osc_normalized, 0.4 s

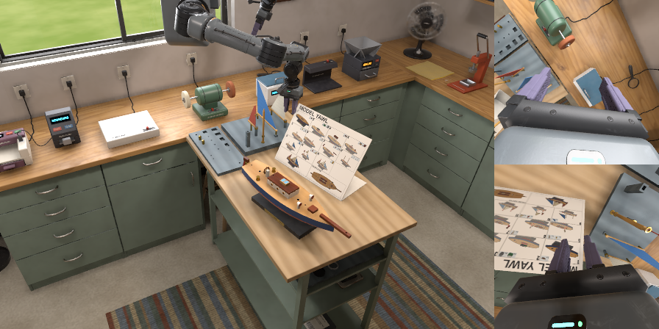R 453 -100 271, 1 0 -100, -89 45 -1, 29. L 266 428 459, -34 5 -94, 21 98 -3, 94. Base. Camera 363 -1795 1237, -5 79 -61, 100 7 0

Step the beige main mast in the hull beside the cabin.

[0.025, 0.294, 0.199, 0.001, -0.003, 0.398, 0.39, 0.000, 0.000, 0.000, 0.000, 0.000, 0.000, -1.00, 0.000, 0.000, 0.000]
